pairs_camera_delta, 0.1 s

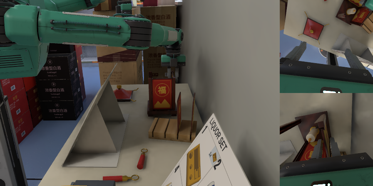R 160 -63 1201, 4 94 35, 100 -2 -6, 22. L -67 -316 1232, 4 94 35, 20 33 -92, 110. Base. Camera 528, -4 -94 -35

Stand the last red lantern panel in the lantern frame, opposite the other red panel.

R: position x=+0 y=-20 z=-7 rotation rx=-0.1 ry=+0.0 rz=+0.1 | L: position x=+0 y=+0 z=+0 | base forward=+0 left=+0 turn_left=+0.0
